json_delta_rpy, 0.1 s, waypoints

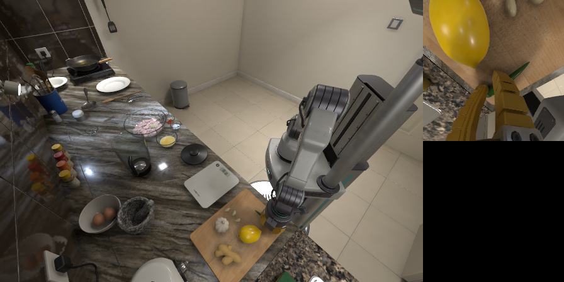R 200 357 31, 0 0 -100, 38 -93 0, 22. Camera 399 635 754, 7 -70 -71, -100 -9 -1

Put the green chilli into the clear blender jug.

{"arm": {"position": {"x": -0.9, "y": 0.0, "z": 27.4}, "rotation": {"roll": 0.2, "pitch": 0.0, "yaw": -0.1}, "grip": 0.16}}
